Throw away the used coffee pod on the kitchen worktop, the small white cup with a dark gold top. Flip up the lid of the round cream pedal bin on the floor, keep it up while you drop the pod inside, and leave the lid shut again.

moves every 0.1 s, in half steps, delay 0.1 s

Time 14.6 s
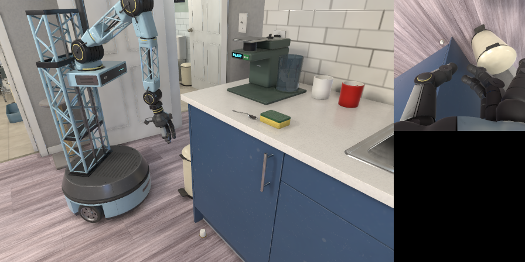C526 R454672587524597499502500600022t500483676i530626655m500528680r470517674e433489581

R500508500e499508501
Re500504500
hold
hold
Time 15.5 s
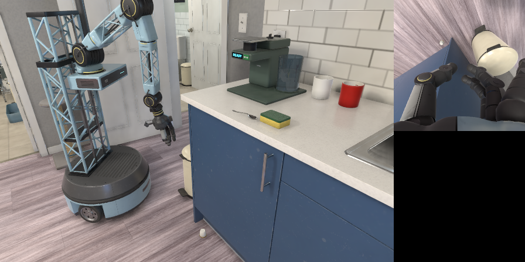C526 R454676587524597499502500600022t500483676i530626655m500528680r470517674e433493581

R500540500e500540500
R500550500e503550500
R500554500e504556499
R500552500e504552499
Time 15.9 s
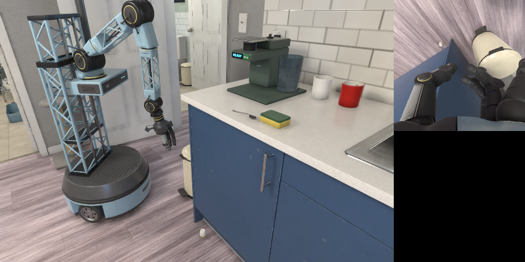C526 R454685587524597499502500600022t500483676i530626655m500528680r470517674e433502581

R500548500e504550499
R500542500e503542500
R500538500e500538500
R500536500e497538500
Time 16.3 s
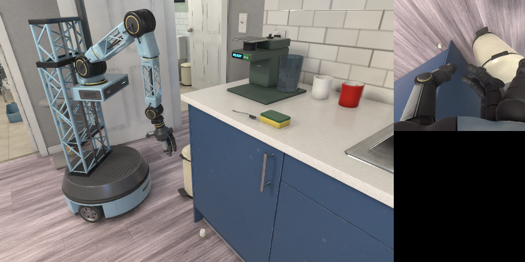C526 R454695586524597499502500600022t500483676i530626655m500528680r470517674e434512581

R500540500e500540500
R500542500e500542500
R500544500e500544500
R500542500e499542501
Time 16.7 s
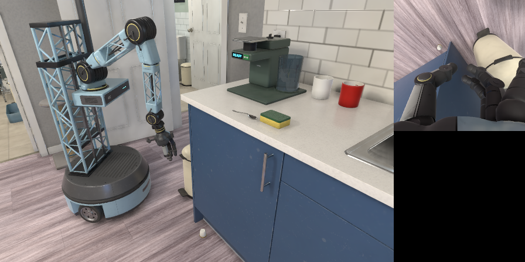C526 R454703586524597499502500600022t500483676i530626655m500528680r470517674e433520581

R500542500e500544500
R500542500e500542500
R500544500e501544499
R500540500e499540501
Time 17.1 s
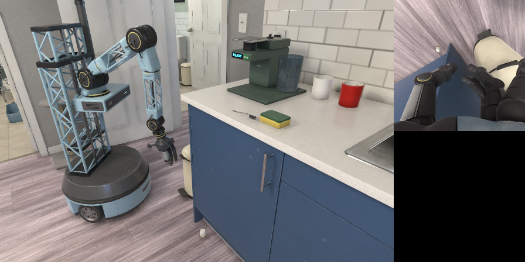C526 R454712586524597499502500600022t500483676i530626655m500528680r470517674e433529581

R500542500e500544500
R500542500e500542500
R500542500e500544500
R500542500e500542500
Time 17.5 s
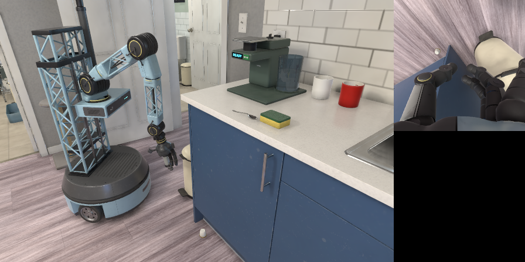C526 R454721586524597499502500600022t500483676i530626655m500528680r470517674e433538581

R499542501e500542500
R500540500e500540500
R500540500e500540500
R500540500e500540500
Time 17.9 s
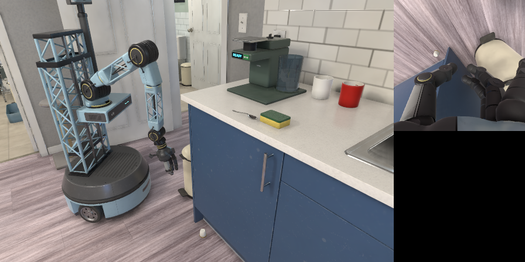C526 R454730587524597499502500600022t500483676i530626655m500528680r470517674e433547581

R500540500e500542500
R500538500e499538501
R500538500e499538501
R500534500e496534501
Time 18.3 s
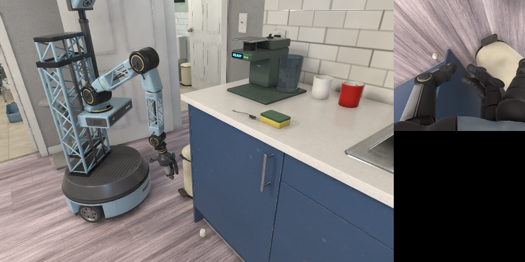C526 R454738586524597499502500600022t500483676i530626655m500528680r470517674e433555581

R500526500e493528501
R500518500e496518501
Re500508500
hold
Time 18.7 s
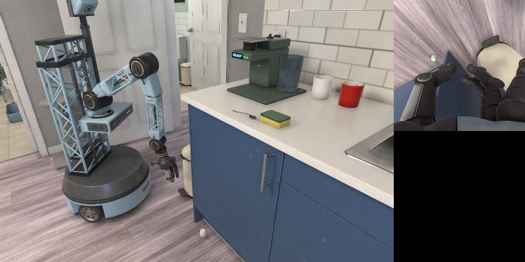C526 R454744587524597499502500600022t500483676i530626655m500528680r470517674e432561581

hold
hold
hold
Rt500495500m500503499r500502502
Rr500507502
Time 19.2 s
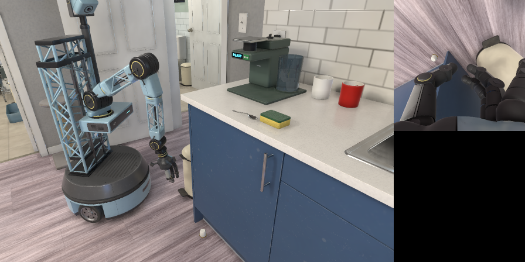C526 R454744587524597499502500600022t500483676i530626655m500528680r470517674e432561581

Rt500494499m500503499r500507502
Rt500494500m500504500r500507502
Rt500493500m500505500r500507502
Rt500492501m500505500r500508502
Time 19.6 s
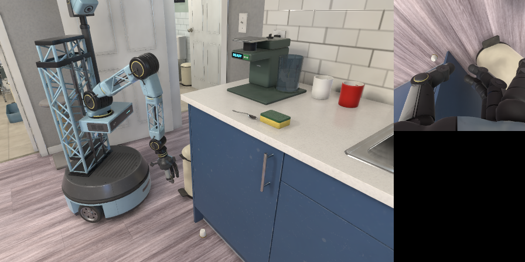C526 R454744587524597499502500600032t500477676i530626655m500532679r470525677e432561581

Rt500492501m500505500r500507501
Rt500492501m500505500r500506501
Rt500492500m500505500r500506501
Rt500492500m500505500r500506500
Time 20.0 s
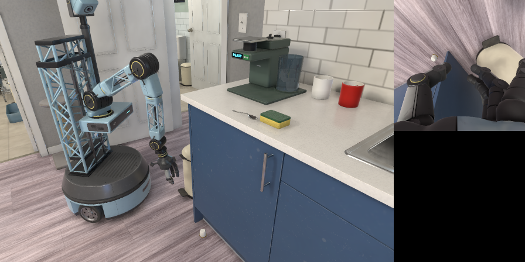C526 R454744587524597499502500600047t500468677i530626655m500538679r470532678e432561581

Rt500492500m500505500r500505500
Rt500492500m500505500r500505500
Rt500492499m500505499r500505500e500500503
Rt500492499r500505500e507500513
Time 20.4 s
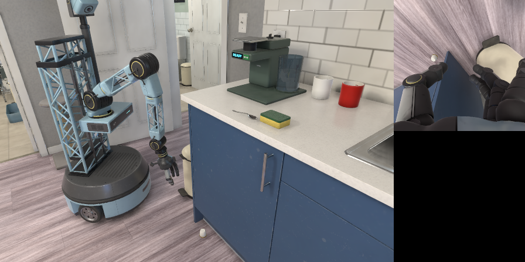C526 R454744587524597499502500600061t500459677i530626655m500544679r470539679e432561581

Rt500493499r500505499e514500525
Rm500501500r500505500e518500533
Rr500504500e520500534
Rt500499500r500503500e520500537
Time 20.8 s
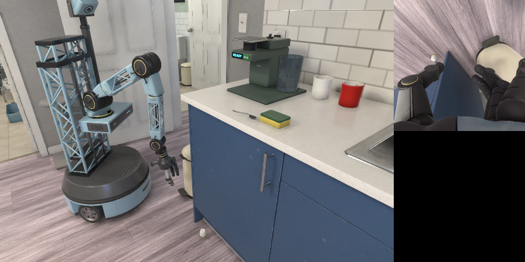C526 R454744587524597499502500600071t500452676i530626655m500546678r470544678e435561586

Rt500501500e520502537
R499502501e521504538
Re521504541
Re521504544
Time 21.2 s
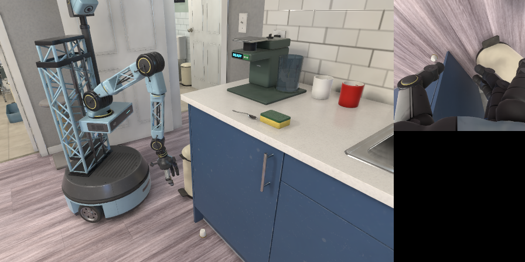C526 R454744587524597499502500600070t500453675i530626655m500546678r470547678e439561593

R496506490501498493500t500501500e517514520
R494514477501494484500
R492524463504488476500
R490530453504486467500
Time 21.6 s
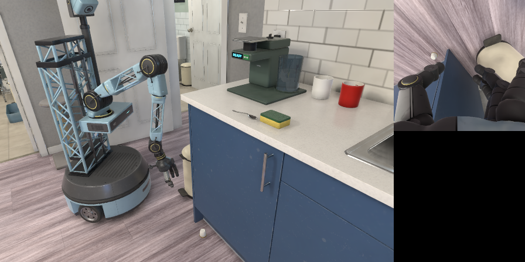C526 R454746584531595501499499600070t500453675i530626655m500546678r470547678e442564596

R489536446506484463500
R490538445504484462500
R497544438504482465500e480598404
R506554432504480465500e478608409
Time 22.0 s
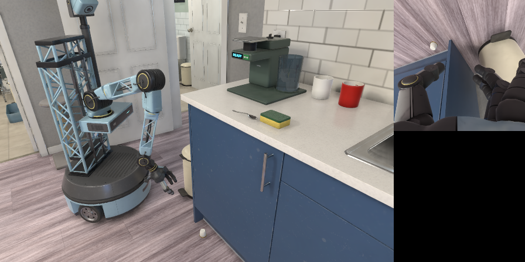C526 R452754573552585509487498599070t500454676i530626655m500546678r470547678e439579577

R520566427504478470500e482614425
R534576424503478477500e496616453
R550578428500480486500e510608484
R557578432500482492500
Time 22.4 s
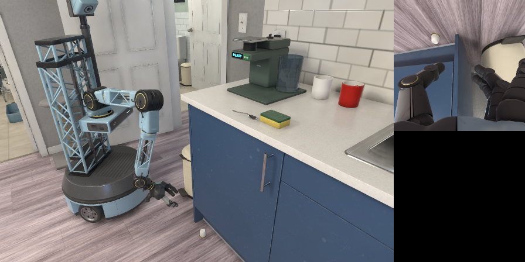C526 R458768558564574521470499595070t500454676i530626655m500546678r470547678e437602563

R562574435499482499500
R565574435497484503500
R567576439497484503500
R565576438497486503500
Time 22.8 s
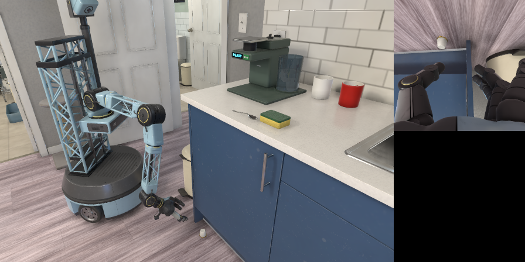C526 R471783545562573529458499591070t500454676i530626655m500546678r470547678e438621561

R562572441497486503500
R561570442497486503500
R552560451496488501500
R541546462496492501500
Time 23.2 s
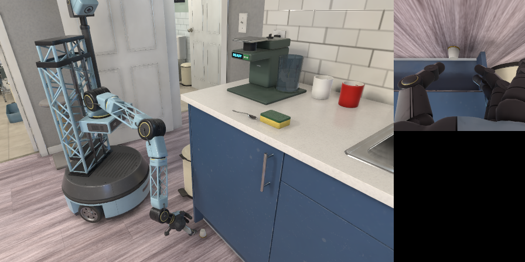C526 R484798533556574537447498585070t500454676i530626655m500546678r470547678e436642561

R526526477
R513510490
hold
hold
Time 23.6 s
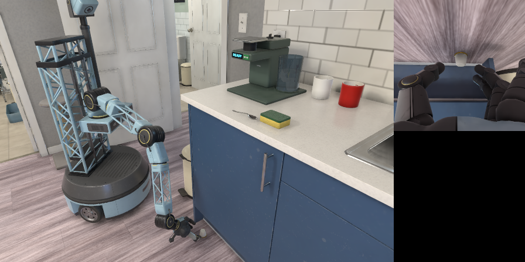C526 R488803529554575537444499583070t500454676i530626655m500546678r470547678e434653562

R501502501
R508514509497500503500
R520528517493500507500
R528536523491500508500
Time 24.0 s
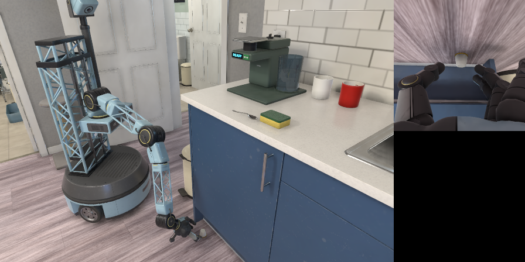C526 R489805530554576536445500583070t500454676i530626655m500546678r470547678e434653563

R528538526493500510500
R525534523494500508500
R527528518494500506500
R524522516496500504500
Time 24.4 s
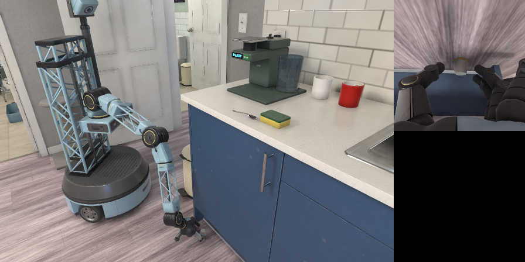C526 R495812535549581532444500583070t500454676i530626655m500546678r470547678e438658570

R518518516
R514508509499500501500
hold
hold
